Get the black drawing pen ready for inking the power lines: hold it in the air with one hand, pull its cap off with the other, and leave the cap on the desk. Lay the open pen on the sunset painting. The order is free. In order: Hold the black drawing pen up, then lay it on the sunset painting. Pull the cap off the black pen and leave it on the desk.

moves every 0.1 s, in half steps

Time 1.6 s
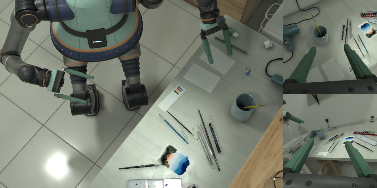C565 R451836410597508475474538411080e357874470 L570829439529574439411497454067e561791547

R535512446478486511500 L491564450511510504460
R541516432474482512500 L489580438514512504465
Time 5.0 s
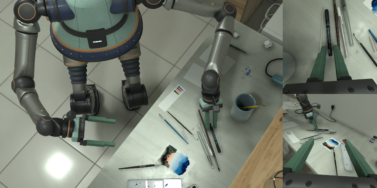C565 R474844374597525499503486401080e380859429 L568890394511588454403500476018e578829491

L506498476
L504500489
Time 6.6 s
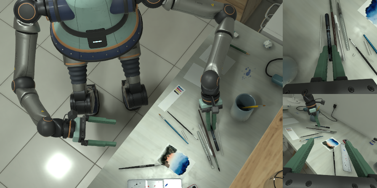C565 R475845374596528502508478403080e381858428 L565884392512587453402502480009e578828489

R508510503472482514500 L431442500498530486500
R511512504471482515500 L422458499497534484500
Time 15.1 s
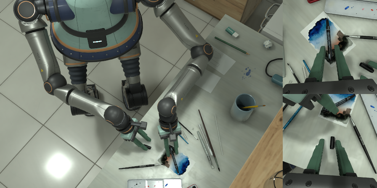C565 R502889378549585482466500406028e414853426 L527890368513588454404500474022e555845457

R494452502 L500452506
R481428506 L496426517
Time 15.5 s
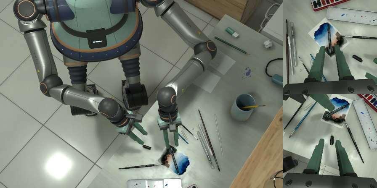C565 R498873380549585482466500406033e411850423 L526873372513588453404500474028e558840456

R458418516501500502540e478484484 L492416539503500500540
R467442511501500502540 L492440531501500502540
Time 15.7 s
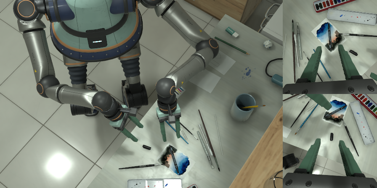C565 R493864381549585482466500406051e408848422 L525865376512588454404500474046e559837456

R481466506500500500533 L495464518500500500538
R493486504 L498486507
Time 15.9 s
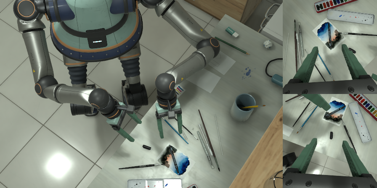C565 R492861382549585482466499406069e407847421 L525862378513588454404500474064e560836456

hold
R500500500 L500500500
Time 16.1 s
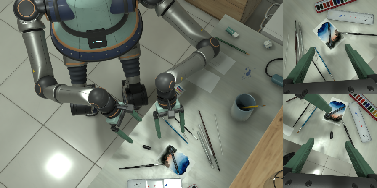C565 R491861382549585482466499406080e407847420 L525862378513588454404500474080e560835456

hold
hold
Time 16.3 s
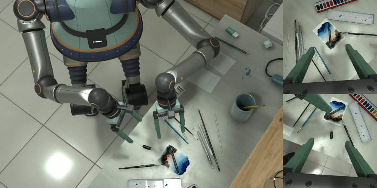C565 R491861382549585482466500406080e407847420 L525862378513588454404500474080e560835456

hold
hold
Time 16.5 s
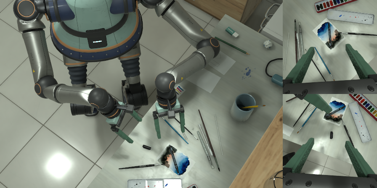C565 R491861382549585482466500406080e407847420 L525862378513588454404500474080e560835456

hold
hold
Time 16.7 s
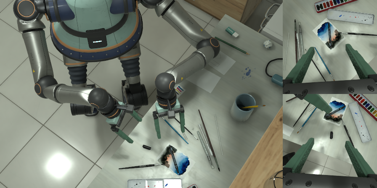C565 R491861382549585482466500406080e407847420 L525862378513588454404500474080e560835456

hold
hold
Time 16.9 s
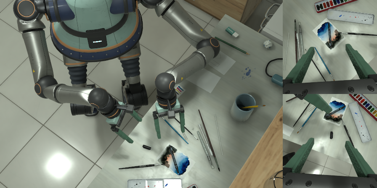C565 R492861382549585482466500406080e407847420 L525862378513588454404500474080e560835456

done
